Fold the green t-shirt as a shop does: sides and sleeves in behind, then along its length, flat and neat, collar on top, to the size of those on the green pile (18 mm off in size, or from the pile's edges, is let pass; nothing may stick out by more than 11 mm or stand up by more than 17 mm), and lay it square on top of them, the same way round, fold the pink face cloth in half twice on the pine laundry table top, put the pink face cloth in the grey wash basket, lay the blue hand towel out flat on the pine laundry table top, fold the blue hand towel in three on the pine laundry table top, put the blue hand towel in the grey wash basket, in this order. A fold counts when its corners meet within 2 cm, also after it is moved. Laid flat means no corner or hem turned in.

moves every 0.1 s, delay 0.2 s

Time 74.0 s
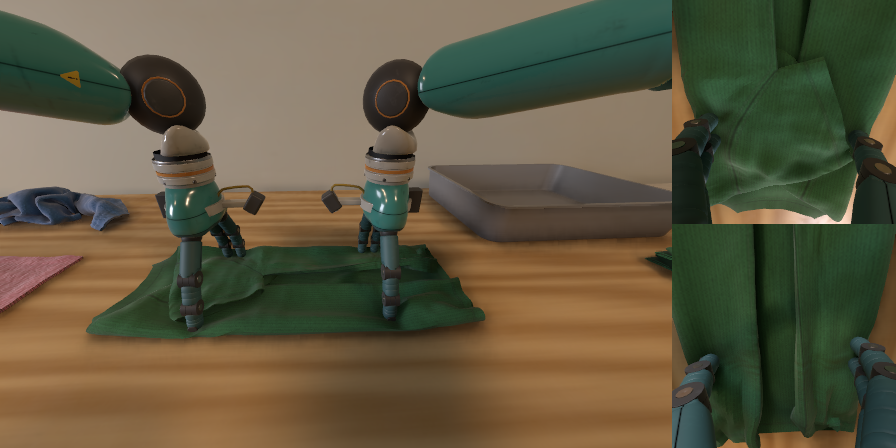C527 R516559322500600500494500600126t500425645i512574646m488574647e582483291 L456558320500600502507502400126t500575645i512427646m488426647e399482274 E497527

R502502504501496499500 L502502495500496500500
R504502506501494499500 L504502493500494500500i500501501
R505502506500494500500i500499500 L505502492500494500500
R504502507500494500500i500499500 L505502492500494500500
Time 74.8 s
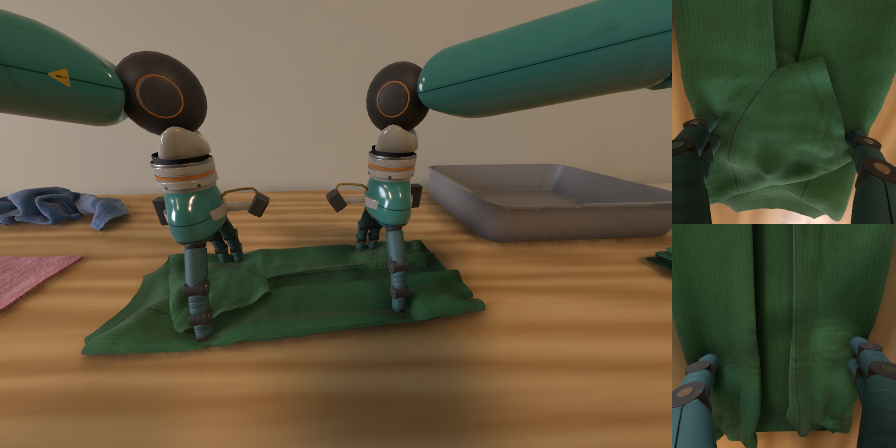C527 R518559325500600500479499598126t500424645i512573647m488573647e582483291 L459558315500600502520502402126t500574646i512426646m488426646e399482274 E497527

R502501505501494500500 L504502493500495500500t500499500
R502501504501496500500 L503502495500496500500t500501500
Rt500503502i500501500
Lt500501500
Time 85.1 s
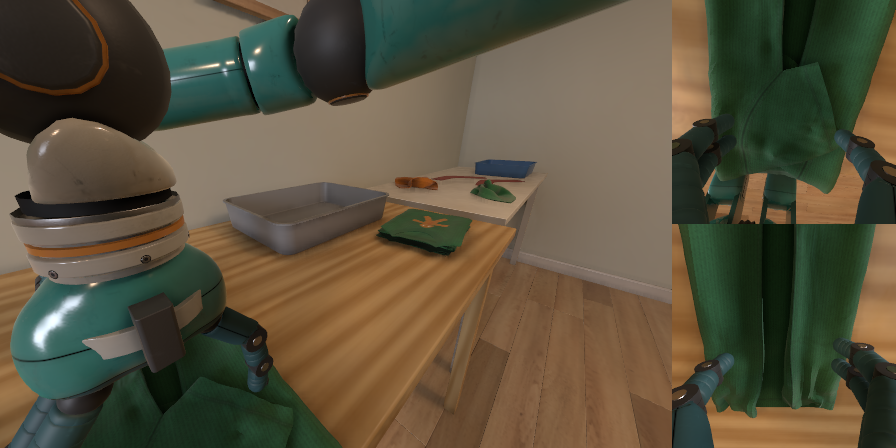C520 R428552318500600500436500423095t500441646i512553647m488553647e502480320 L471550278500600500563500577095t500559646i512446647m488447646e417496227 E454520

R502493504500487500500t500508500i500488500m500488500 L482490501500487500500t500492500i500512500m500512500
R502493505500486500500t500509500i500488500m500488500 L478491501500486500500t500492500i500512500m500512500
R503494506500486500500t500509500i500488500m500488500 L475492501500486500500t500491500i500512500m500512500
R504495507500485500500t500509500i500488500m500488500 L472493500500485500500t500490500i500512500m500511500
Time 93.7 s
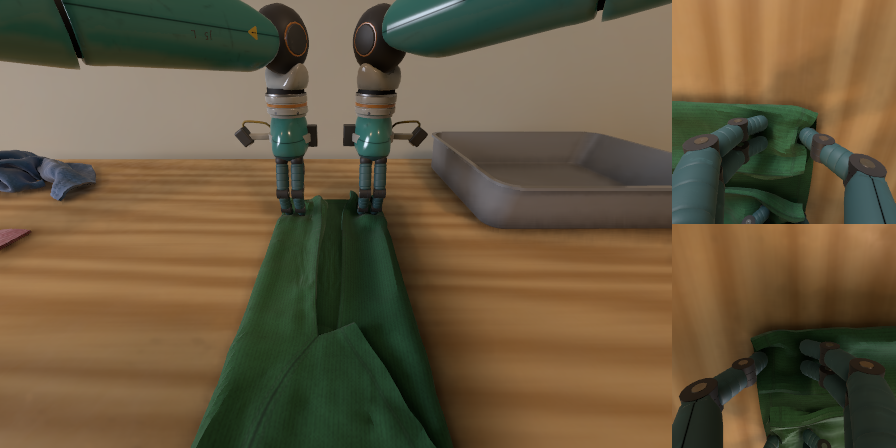C535 R514555345500600499501499400029t500476645i512522646m488523646e563480291 L481554346500600499500501600028t500523646i512477647m488477647e435489288 E500534

R500500497t500504500m500496500 L500500497i500506500
R501501497t500504500i500495500m500496500 L500501497t500494500i500506500m500506500
R500501497t500504500i500495500m500496500 L500501497t500494500i500506500m500506500
R500500497t500504500i500495500m500496500 L500500497t500494500i500506500m500506500
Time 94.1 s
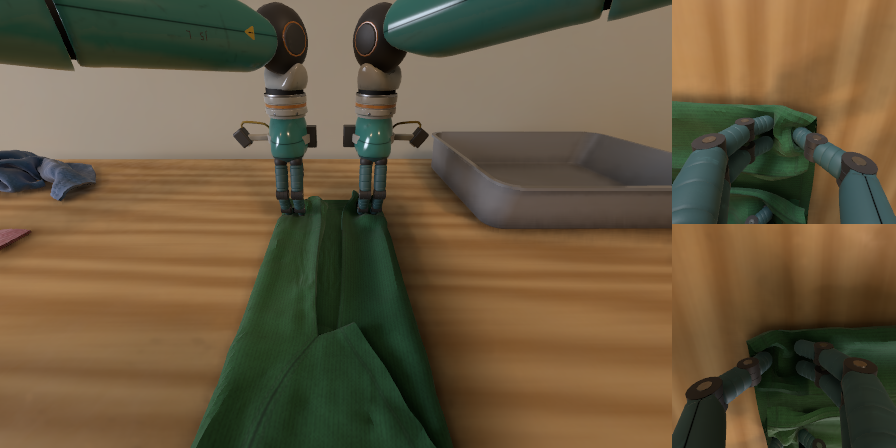C535 R514555343500600499501499400020t500481645i512517646m488519646e565480291 L481554344500600499500501600017t500517646i512483647m488483647e433490288 E500534

R500500497t500504500i500495500m500496500 L500500497t500494500i500506500m500506500
R500500497t500504500i500495500 L500500497t500494500i500507500m500506500
R500500498t500504500i500495500m500496501 L500500497t500494499i500507499m500506499
R500500498t500505500i500495500m500497501 L500500498t500494499i500507499m500506499
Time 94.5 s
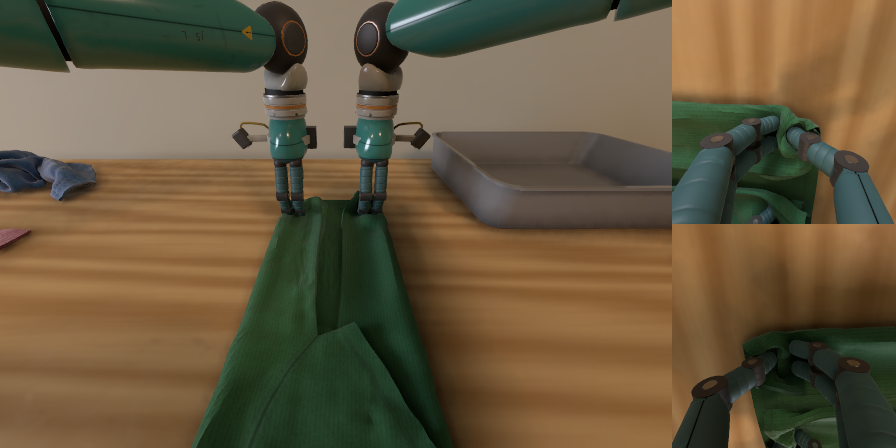C535 R514556342500600499501499400011t500485645i512512647m488514646e566480291 L481554343500600499500501600004t500510646i512489647m488489647e432490288 E500534

R500500498t500505500i500495500m500496500 L500501498t500493499i500508499m500507499
Rt500505500i500495500m500495500 Lt500498499
Rt500505500i500495500m500495500 Li500505498m500507499
R500501500t500505500i500494500m500495500 L500500500499500500500t500493497i500506497m500504498
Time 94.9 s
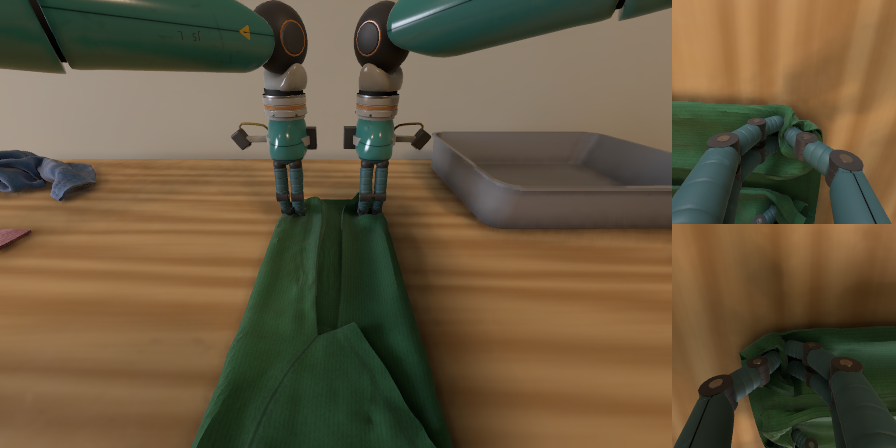C535 R514555341500600499500499400001t500490646i512507647m488509647e567480291 L481554342500600499500501600000t500509647i512493649m488493648e431490288 E500534

Rt500506499i500494499m500494499 Lt500487495i500509496m500507497
Rt500502499m500493499 Lt500483493i500512495m500510495
Ri500496498m500495499 Lt500482492i500514494m500512494
R500500500t500508496i500492496m500494497
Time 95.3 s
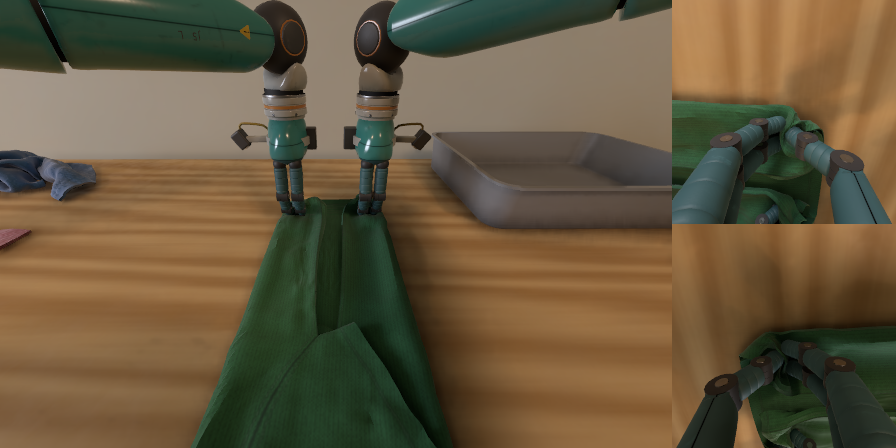C535 R514555341500600499501499400000t500491647i512505648m488508648e567480291 L481554342500600498500502600000t500508647i512493648m488494647e432490288 E500534

R500498500t500514494i500489495m500491495 L500498500
R500494499t500517492i500487494m500488494 L500494499
R500491498 L499490498
R500488497e503490501 L500488497
R500488497e503490501 L500489497
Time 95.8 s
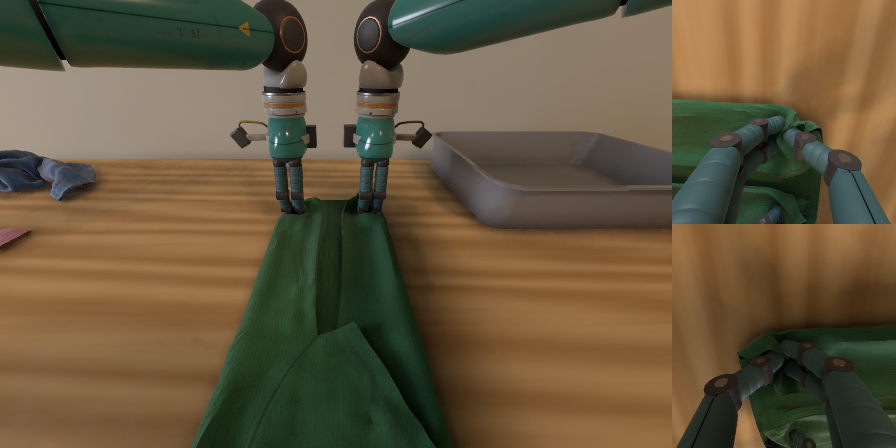C535 R514554341500600499501499400000t500491646i512505648m488506647e568478291 L481553341500600498500502600000t500508647i512494648m488494647e430489288 E500534

R500488497 L500489497
R500491497 L500491497
R500491498 L500491498
L500495499
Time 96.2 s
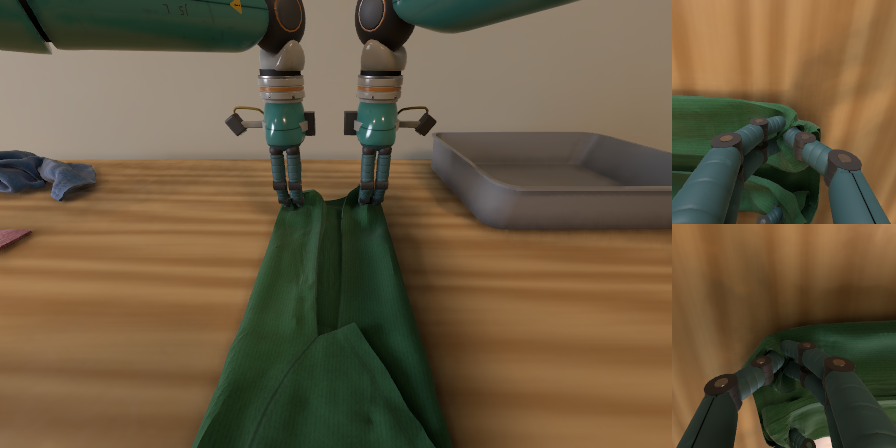C535 R514548339500600499501499400000t500491646i512505648m488506647e570475291 L481547340500600499500501600000t500508647i512494648m488494647e429487288 E500534

R500499500
hold
hold
R500497497 L500497498
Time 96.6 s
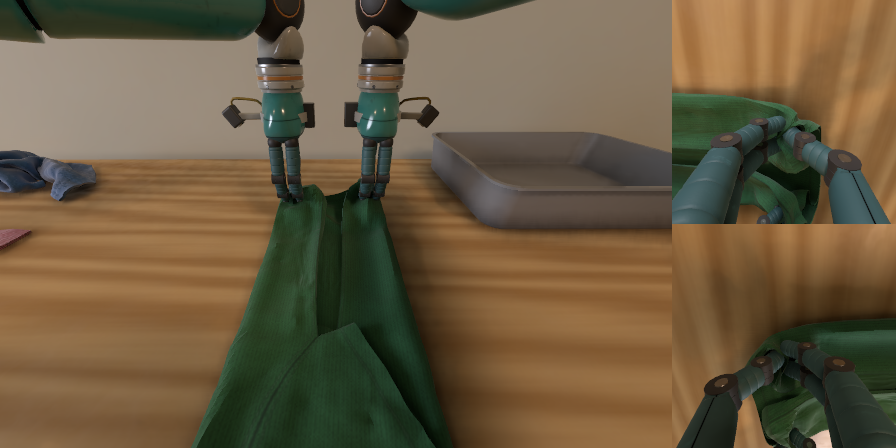C535 R514547339500600499501499400000t500491646i512505648m488506647e570474291 L481546340500600498500502600000t500508647i512494648m488494647e428487288 E500534

R500493495 L500493495
R500490492 L500489492
R500487489 L500487489
R500483485 L500484485501500500500
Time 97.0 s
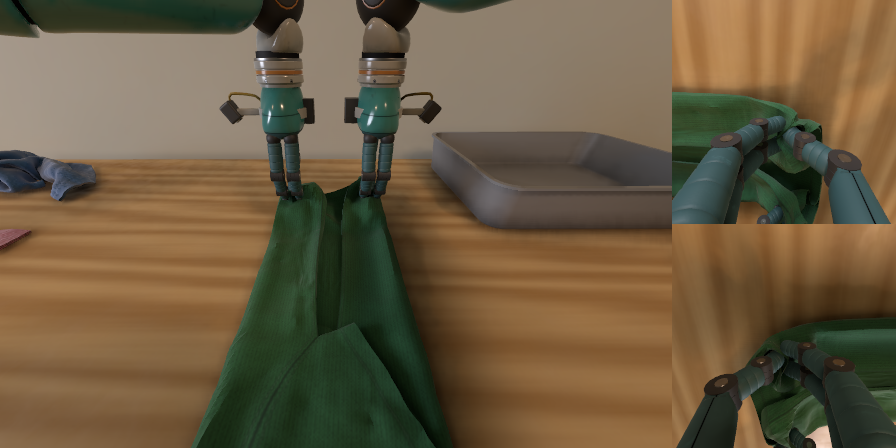C535 R514544337500600499500499400000t500491646i512505648m488506647e572473291 L481543338500600499500501600000t500508647i512494648m488494647e427486288 E500534

R500481483 L499481482
R500481481500500500500 L499481481
R500481480 L500481481
R500481480500500500500 L500481480
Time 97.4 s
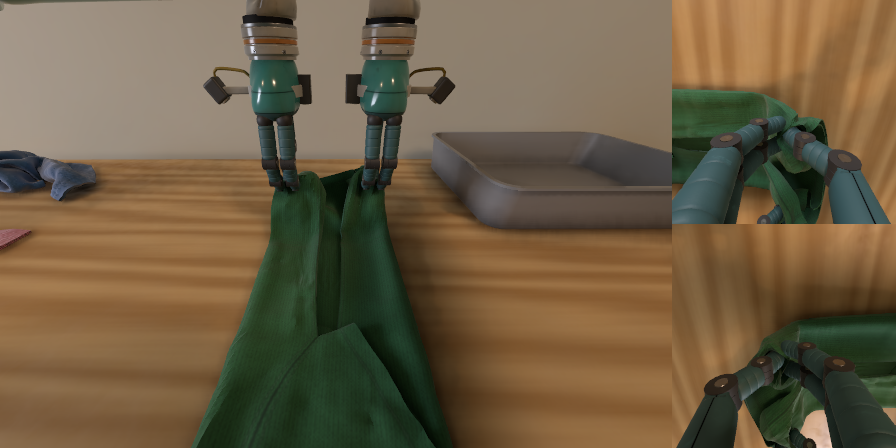C535 R514536330500600500501500400000t500491646i512505648m488506647e577469290 L481535331500600500500500600000t500508647i512494648m488494647e421484287 E500534

R500481480e510485498 L500481480
R499481479 L499481479e490486500
R500482479 L499482479e489483500
R500482479 L499482479e490482499
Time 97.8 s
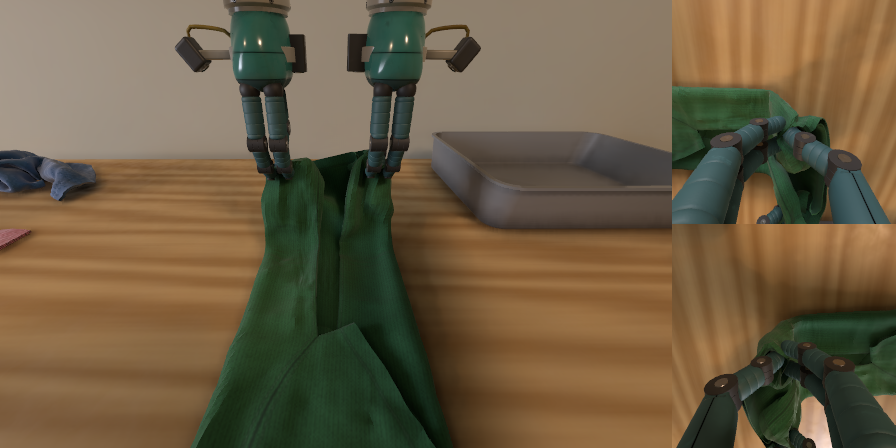C535 R514528321500600500501500400000t500491646i512505648m488506647e582463289 L481527322500600500500500600000t500508647i512494648m488494647e416480287 E500535

R501484478 L500484478e491482499
R500483477 L500484478e492485499
R500485476 L499486477e493490499
R500487477 L499486476e493487498
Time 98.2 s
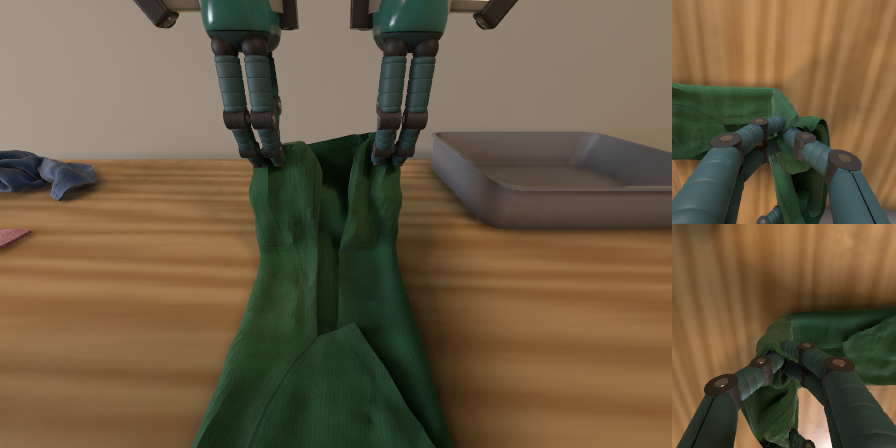C535 R514519310500600500501500400000t500491646i512505648m488506647e586458288 L481518311500600500500500600000t500508647i512494648m488494647e412472286 E500534

R501487477 L499486476e493482498
R500488475 L500488475e495486498
R500490475 L499490476
R500491479 L500491479
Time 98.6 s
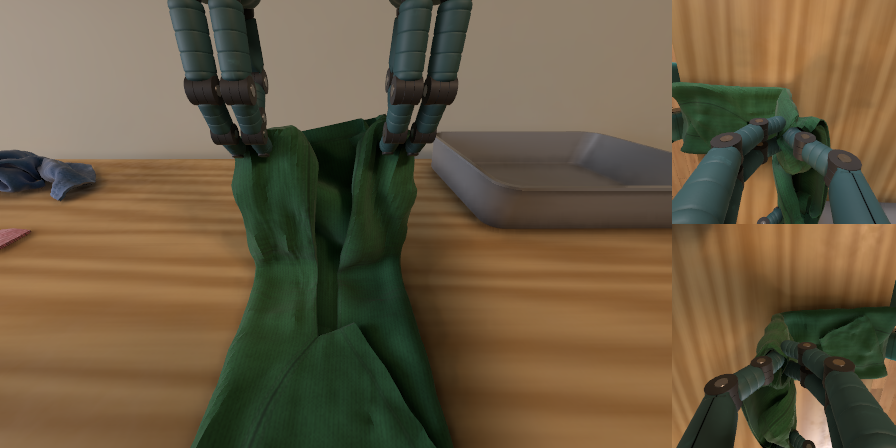C535 R515514300500600500501500400000t500491646i512505648m488506647e588454287 L481513301500600500500500600000t500508647i512494648m488494647e409466285 E500534

R500494482 L500493482
R500495486 L500495486
R500496491 L499497491
R500498495 L500498496
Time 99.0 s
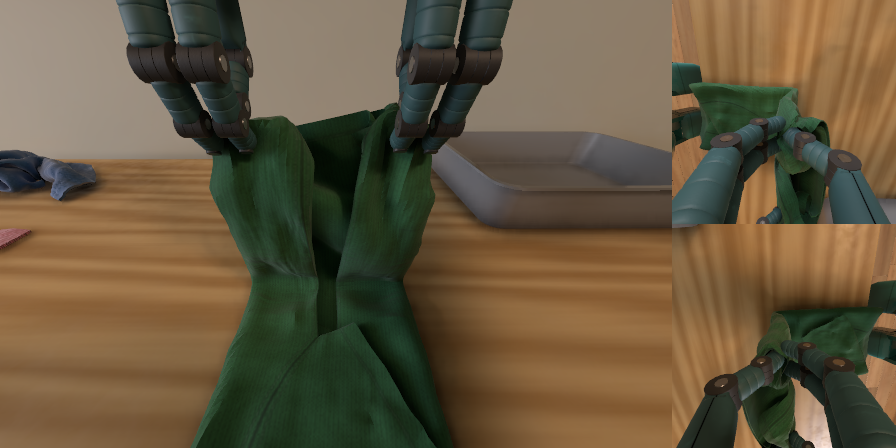C535 R515511292500600500501500400000t500491646i512505648m488506647e589452286 L481510293500600500500500600000t500508647i512494648m488494647e408465285 E500534

L500499499
hold
hold
hold
hold
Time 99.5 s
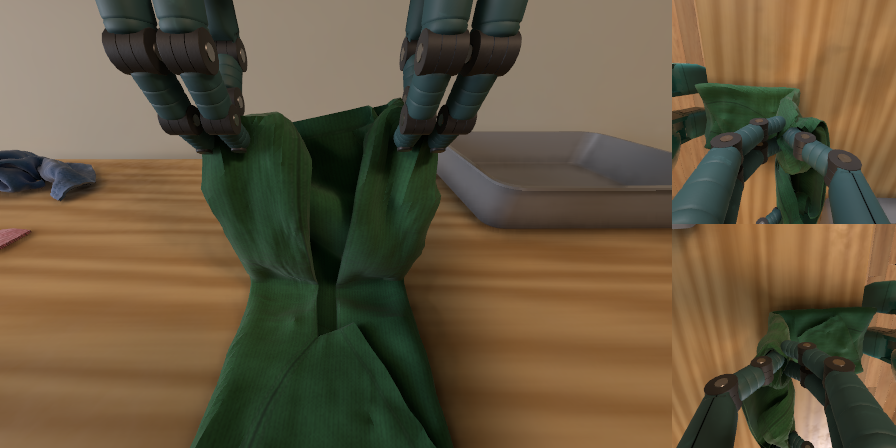C535 R515510291500600500501500400000t500491646i512505648m488506647e590452286 L481509292500600500500500600000t500508647i512494648m488494647e408464285 E500534

R500500501 B499500500
R500500502 L501500502 B498500500
R500500503 L501500503 B497500500
R500500504 L500500504 B496500500
R501500505 L500500505 B495500500
R501500506 L500500506 B493501500
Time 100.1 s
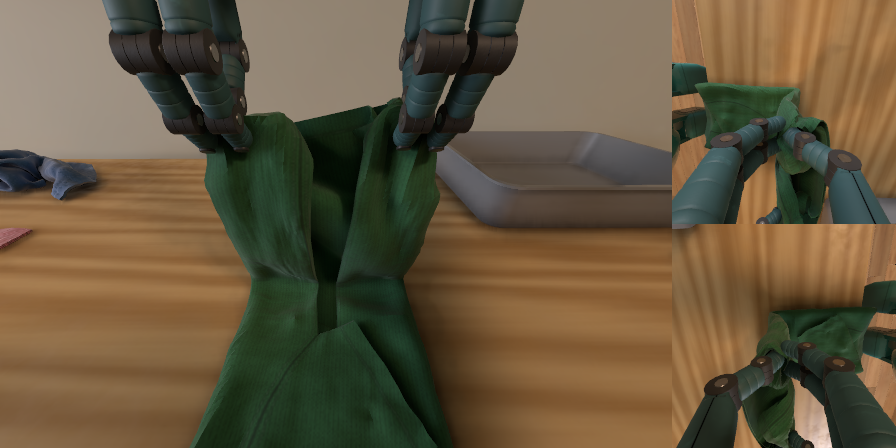C535 R515510292500600500501500400000t500491646i512505648m488506647e589452286 L481509293500600500500500600000t500508647i512494648m488494647e408464285 E500534

R500500508 L500500508 B492501500
R499500508 L500500508 B491500500
R500500509 L501500510 B491500500
R501500511 L501500511 B490500500
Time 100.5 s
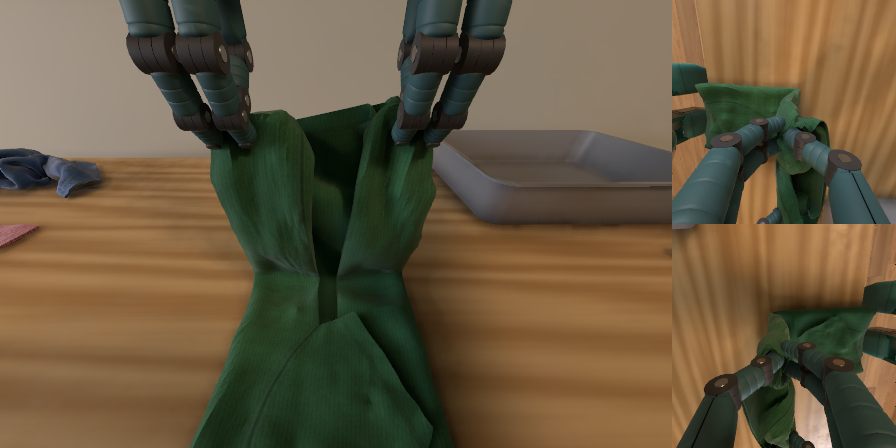C535 R515510296500600500501500400000t500491646i512505648m488506647e589453286 L481510297500600500500500600000t500508647i512494648m488494647e409464285 E500534

R501500512 L500500512 B488500500
R500500512 L500500512 B487501500
R500500512 L501499512 B487501500
R500500514 L501499513 B486500500
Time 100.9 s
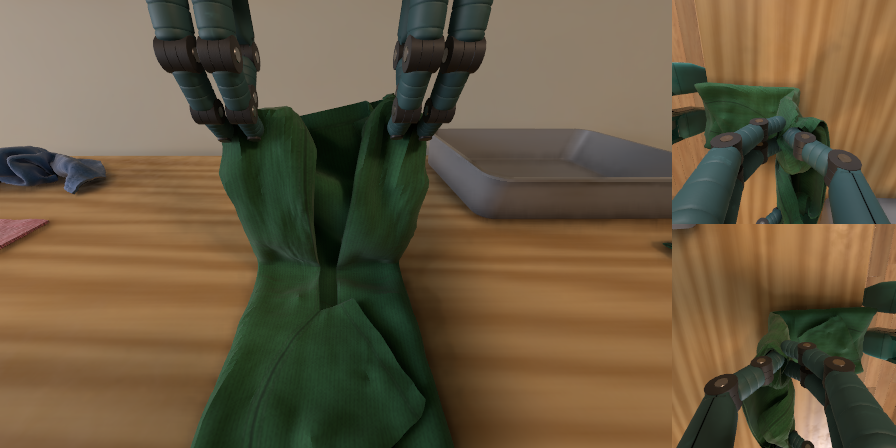C535 R515511301500600500501500400000t500491646i512505648m488506647e589453286 L481510302500600500500500600000t500508647i512494648m488494647e410464286 E500534

R501500515 L501501515 B486500500
R502500515 L501500515 B485501500
R501499516501500500500 L500499516 B484501500
R500499516 L500500516 B484500500
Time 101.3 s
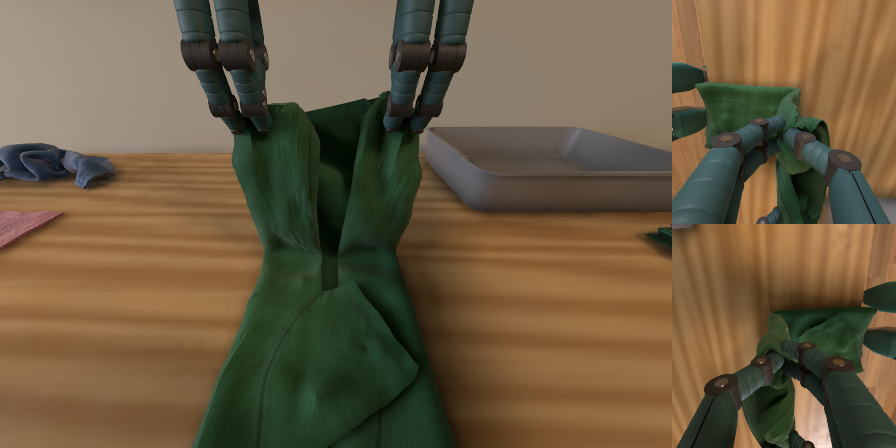C535 R515511306500600500501500400000t500491646i512505648m488506647e587454286 L482510307500600499500501600000t500508647i512494648m488494647e411464285 E500534

R500499516 L501500516501500500500 B484500500
R501501517 L502500517 B483501500
R501500517 L501500517 B483501500
R500499516 L500500516 B483501500
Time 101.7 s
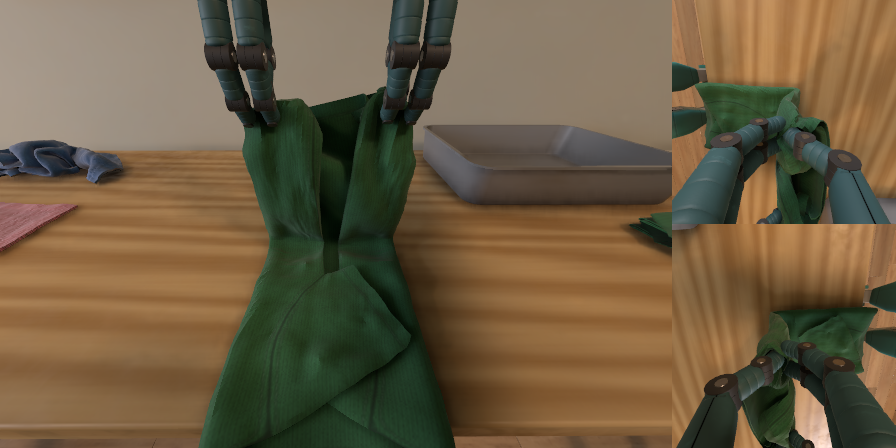C535 R515510314500600500501500400000t500491646i512505648m488506647e585455287 L482510314500600500500500600000t500508647i512494648m488494647e414464286 E500534

R500499516e494497501 L500500516 B484500500
R501500517 L501500517 B484500500
R501500517 L502500517 B484500500
R501501516 L501500516 B484501500
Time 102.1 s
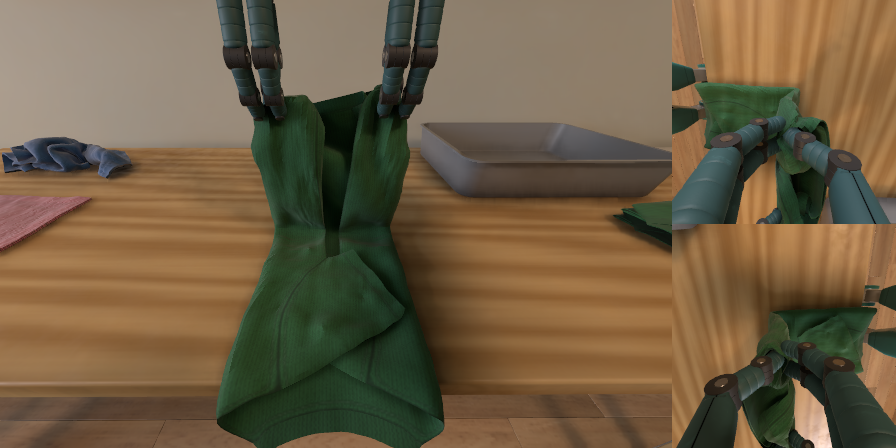C535 R516511322500600500501500400000t500491646i512505648m488506647e583454288 L482510323500600500500500600000t500508647i512494648m488494647e417464288 E500534

R501500515 L500499515 B484501500
R500499515 L500499515 B484501500
R500500515 L501500515 B485500500
R501500514 L501500514 B486500500
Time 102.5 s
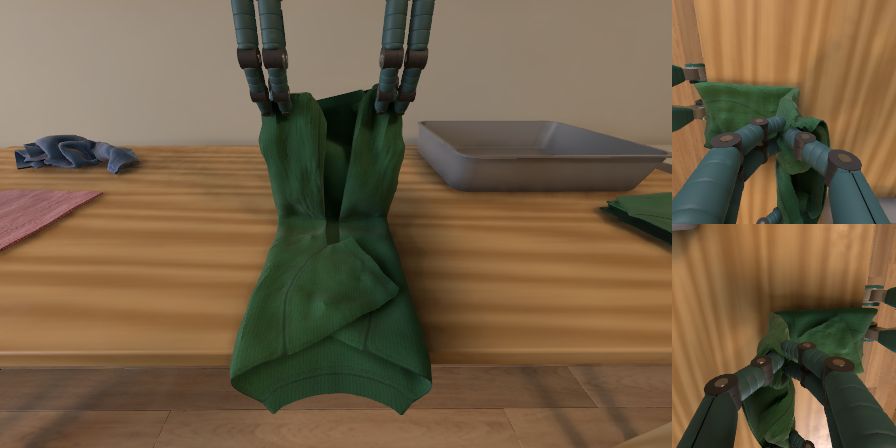C535 R516511328500600500501500400000t500491646i512505648m488506647e580455288 L482510329500600500500500600000t500508647i512494648m488494647e421463288 E500534

R501500513 L501500514 B487500500
R501500512 L500500513 B488501500
R500500512 L500500511 B488501500
R500500511 L500500510 B489500500
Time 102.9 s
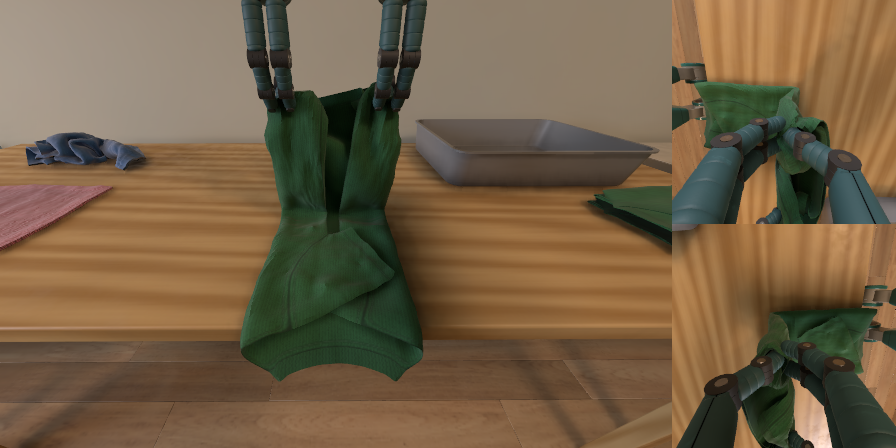C535 R516511334500600500501500400000t500491646i512505648m488506647e577456290 L482510335500600500500500600000t500508647i512494648m488494647e424463290 E500534

R500499509 L501500509 B490500500
R501500509 L501500509 B491500500
R500501508 L500500509 B492500500
R500500507 L500500507 B494500500
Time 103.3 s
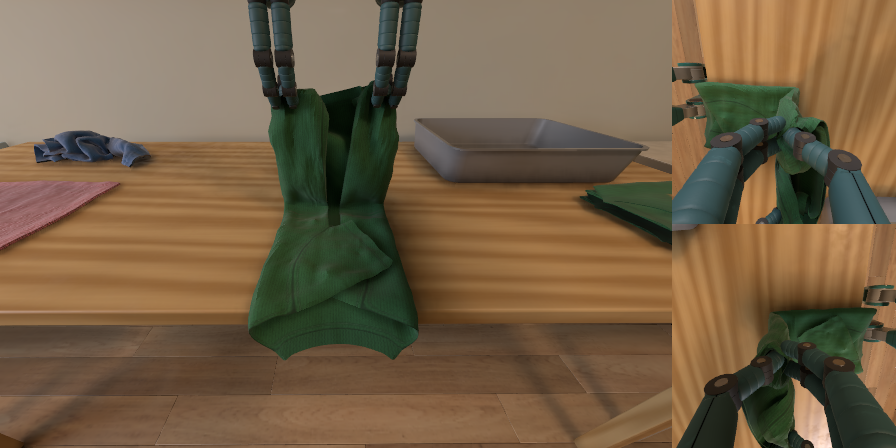C535 R516511338500600500501500400000t500491646i512505648m488506647e574456290 L483510339500600500500500600000t500508647i512494648m488494647e428462290 E500534

R501499506 L500500505 B495501500
R501500505 L500500505 B496501500
R500500503 L500500503 B497500500
L501500502 B498500500
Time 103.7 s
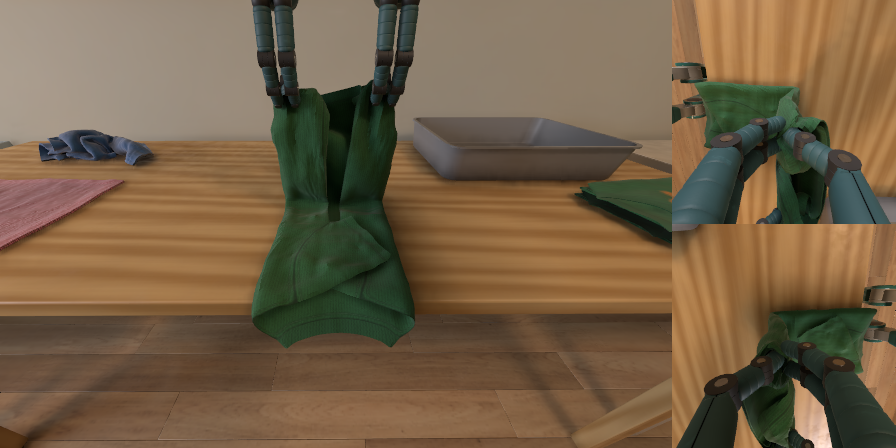C535 R516511341500600500501500400000t500491646i512505648m488506647e572456291 L482510342500600500500500600000t500508647i512494648m488494647e429462291 E500534

R500500501 L501500501
hold
hold
hold
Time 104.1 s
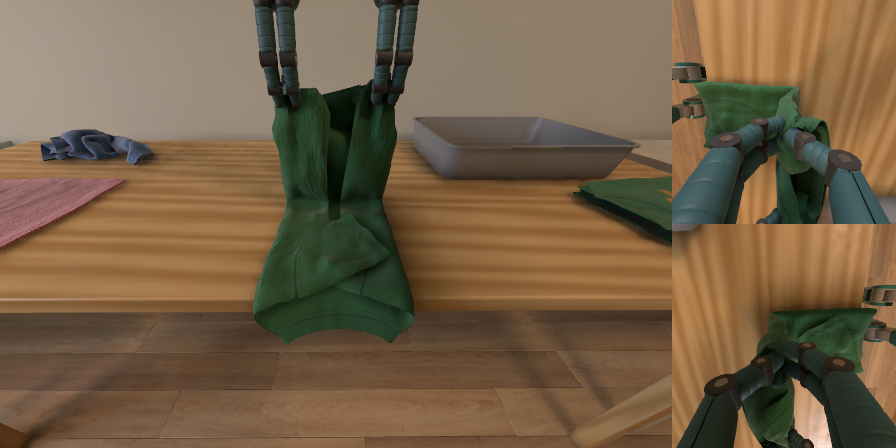C535 R516511342500600500501500400000t500491646i512505648m488506647e571456291 L483510343500600500500500600000t500508647i512494648m488494647e430462291 E500534

hold
R500501497501500500500 L500501496501500500500
R500502493502500500500 L500502493502500500500
R500504489503500500500 L500503489503500500500
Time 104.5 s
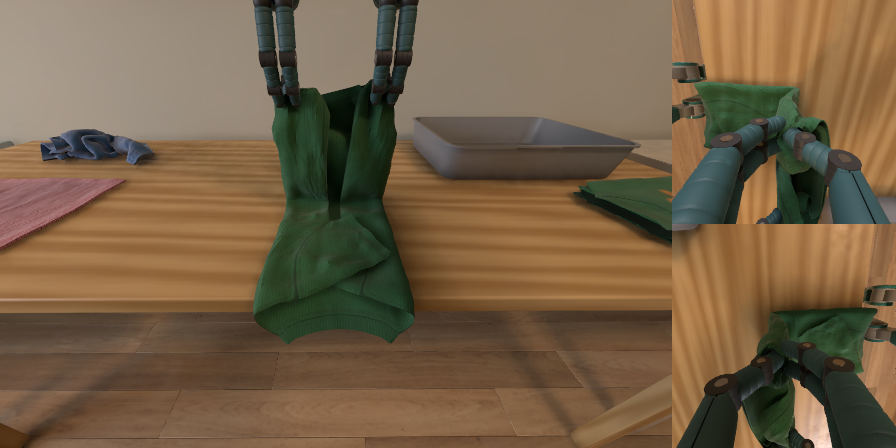C535 R516511341500600501501501400000t500491646i512505648m488506647e572456291 L483510342500600501500499600000t500508647i512494648m488494647e429462291 E500534

R501505486503500500500 L500505486503500500500
R501507483504500500500 L499507483504500500500
R501508480505500500500 L499509480505500500500
R500510479506500500500 L499510478506500500500
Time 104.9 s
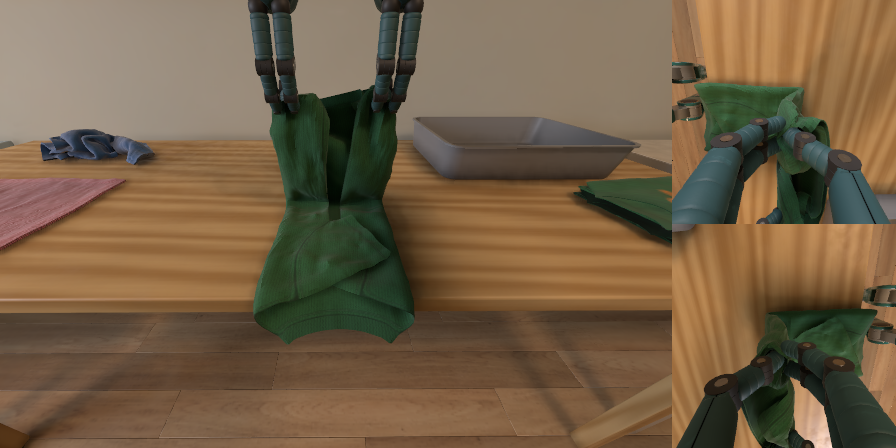C535 R517513335500600507501507400000t500491646i512505648m488506647e578457290 L483512335500600507500493600000t500508647i512494648m488494647e423464290 E500534

R500512479506500500500 L500511479506499500500
R500513480506500500500 L500512480506500500500
R500514482506500500500 L500514481506500500500
R500515483506500500500 L500515483506500500500
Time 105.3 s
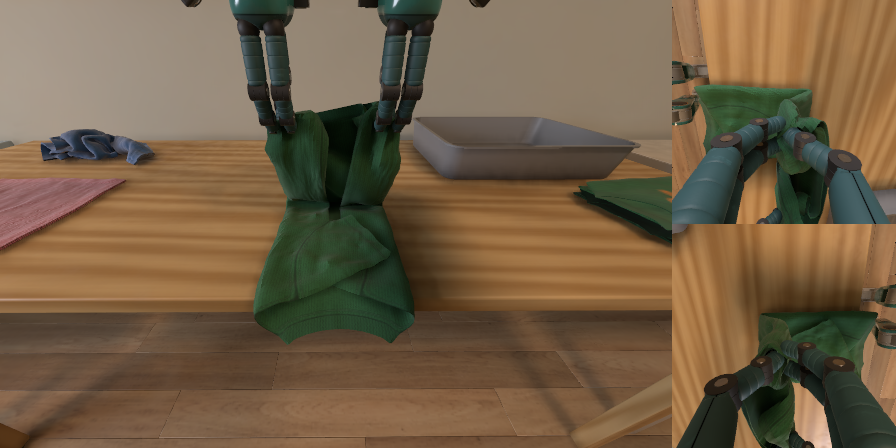C535 R517519326500599517501517401000t500491646i512504648m488506647e586459288 L483517327500598517500483598000t500508647i512494648m488494647e415467288 E500534

R500516483506500500500 L500516483506500500500
R500518484507500500500e507504497 L500517483507500500500
R500518485507500500500 L500518484507500500500
R500518485507500500500 L500518485506500499500
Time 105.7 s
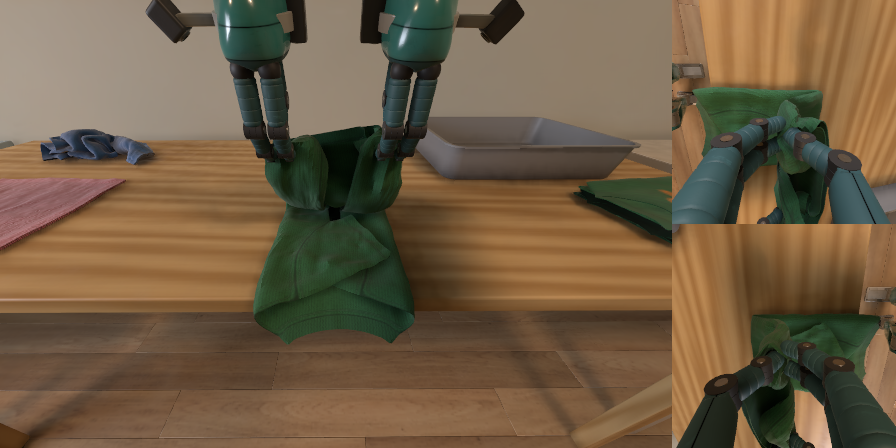C535 R517525320500597526501526403000t500491646i512504648m488506647e589461287 L483524320500596526499474596000t500508647i512494648m488494647e411471286 E500535

R501519485506500500500 L499519485506500500500
R500517485507500500500 L499518486507500500500
R500518485507500500500 L500517486507500500500
R500518486507500500500 L500518485507500500500
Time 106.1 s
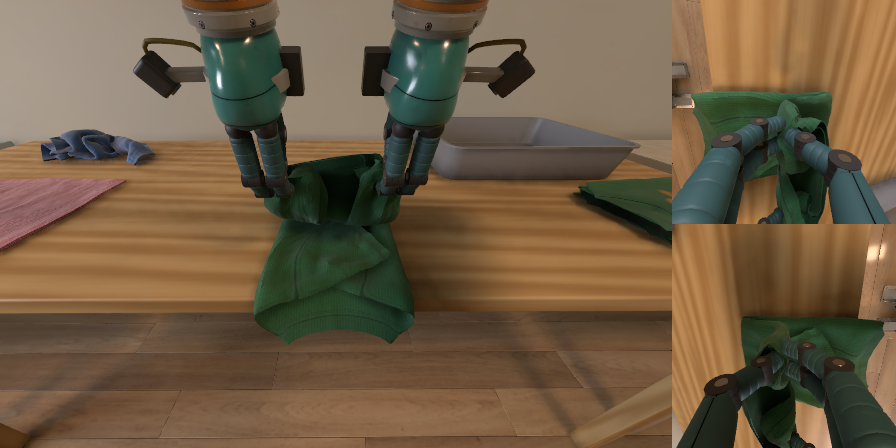C535 R517533313500593536501536407000t500491646i512504648m488505647e591466286 L483532314500593536499464593000t500508647i512494648m488494647e409476284 E500534

R501519486506500500500 L500518486507500500500
R500518487506500500500 L500518487506500500500
R500517488506500500500 L500517488506500500500
R500516489506500499500 L500516489506500500500
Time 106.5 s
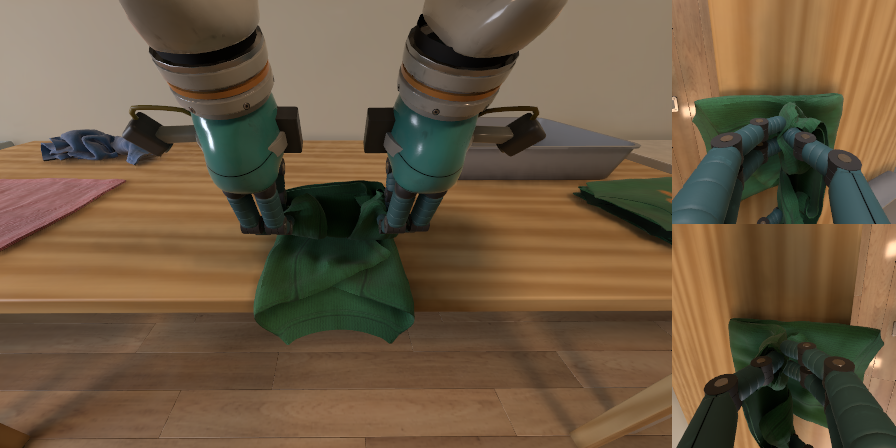C535 R517542307500588547501547412000t500491646i512504648m488505647e590472286 L483541307500588547499453588000t500508647i512494648m488494647e409482283 E500534

R500513491505500500500 L500512491505500500500
R500509494503500500500 L500509494503500500500
R500507496502500500500 L501507496502500500500
hold
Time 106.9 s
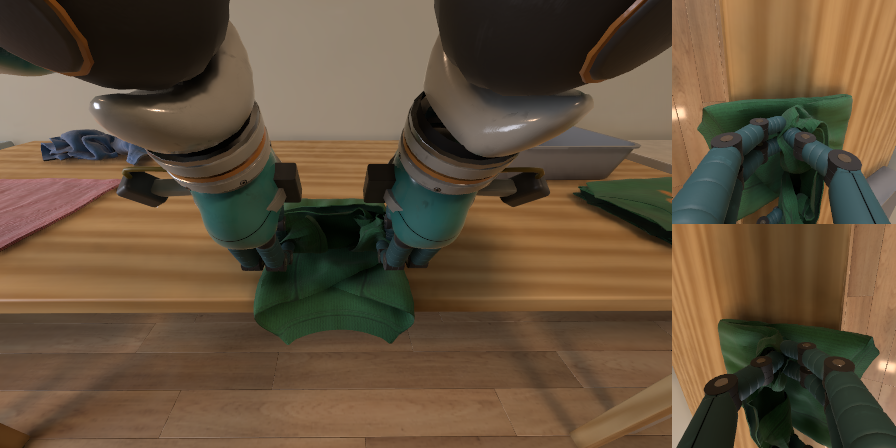C535 R517546304500585552500552415000t500491646i512504648m488505647e589477286 L483545304500585552499448585000t500508647i512494648m488494647e409487282 E500534

L500501499
hold
hold
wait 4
R500500501 L500500501 B499500500
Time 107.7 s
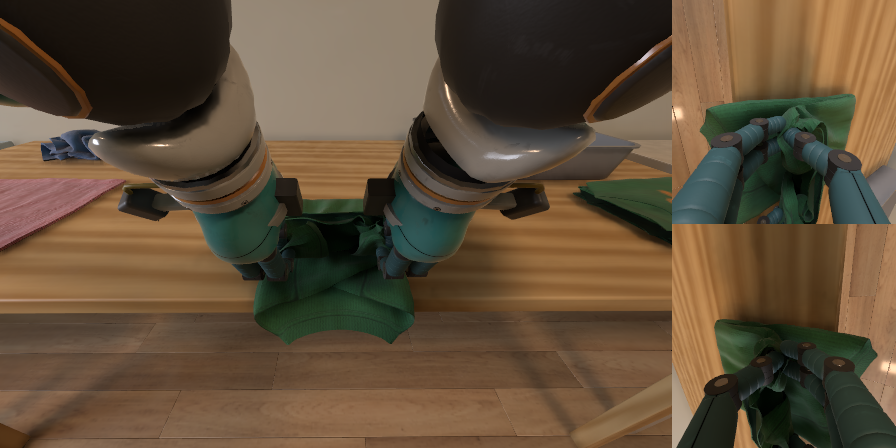C535 R517547303500585553500553415000t500491646i512504648m488505647e588478286 L483546304500585553499447585000t500508647i512494648m488494647e410488282 E500534

R500500503 L500500503 B497500500
R500500505 L500500505 B495500500
R500500506 L500499506 B493500500
R500500508 L500499508 B492500500
R500499510 L500500510 B490500500
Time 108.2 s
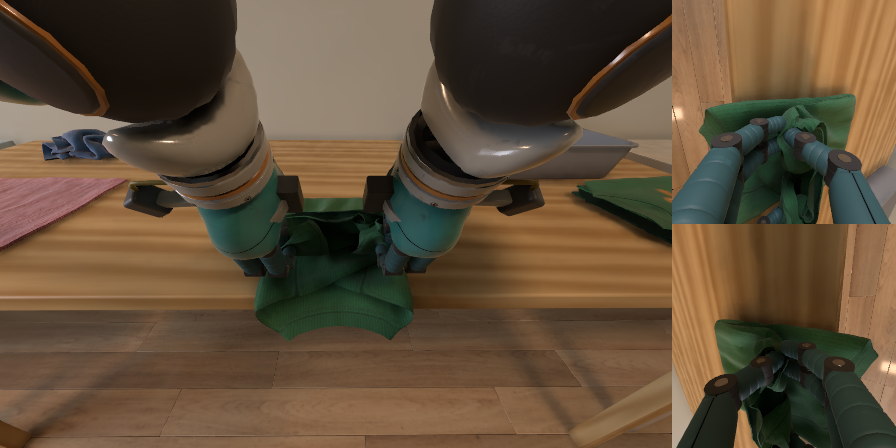C535 R517547305500585553500553415000t500491646i512504648m488505647e589478286 L483546306500585553499447585000t500508647i512494648m488494647e409488282 E500534

R500499512 L500500511 B489500500
R501500512 L500500512e500494502 B487500500
R501500513 L500500514 B486500500
R501500514501500500500 L501500515 B485500500
